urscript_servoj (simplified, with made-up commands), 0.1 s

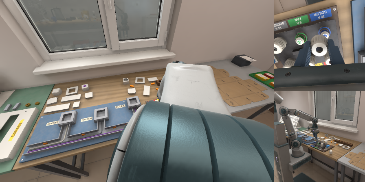R joints 50 -22 14 137 6 64 -27, 257 -122 111, 0 0 -100, 23 97 0, 32. Torso joints 355. Base. Camera 1 124 550, 68 -22 -70, -31 -95 0
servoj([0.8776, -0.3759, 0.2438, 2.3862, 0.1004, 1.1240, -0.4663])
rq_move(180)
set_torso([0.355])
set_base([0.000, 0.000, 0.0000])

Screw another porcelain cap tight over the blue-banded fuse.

servoj([0.7664, -0.3724, 0.1712, 2.3935, 0.0705, 1.1181, -0.9160])
rq_move(254)
